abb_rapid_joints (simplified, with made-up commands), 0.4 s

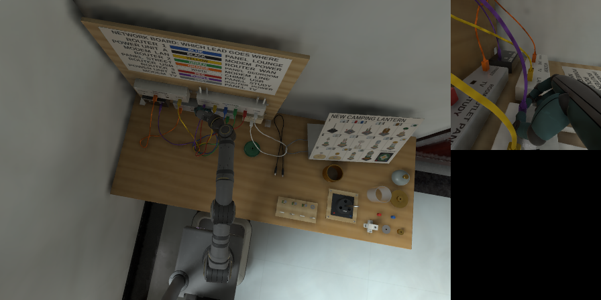R joints -5 53 3 53 71 41 -142, 724 194 199, 76 15 -63, -2 98 21, 2, tips 16 28 91, 16 47 92, 5 38 53. Torso joints 504. Base. Camera 322 31 1356, 19 2 -98, 18 -98 1
MoveAbsJ [-5.0,52.8,2.8,52.8,71.4,41.0,-142.1], v10, fine, tool0;
g_MoveTo 2.5;
Set_thumb [15.8,27.6,90.7];
Set_index [16.3,47.4,91.6];
Set_middle [5.4,37.9,52.8];
Set_torso [504.4];
Set_base [0.0,0.0,0.0];

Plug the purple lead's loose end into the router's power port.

MoveAbsJ [-5.3,55.6,1.9,48.4,70.2,42.0,-139.9], v50, fine, tool0;
g_MoveTo 0.0;
Set_thumb [18.1,51.6,75.1];
Set_index [20.3,26.8,75.2];
Set_middle [5.5,37.9,53.4];
Set_base [0.0,-0.2,0.0];
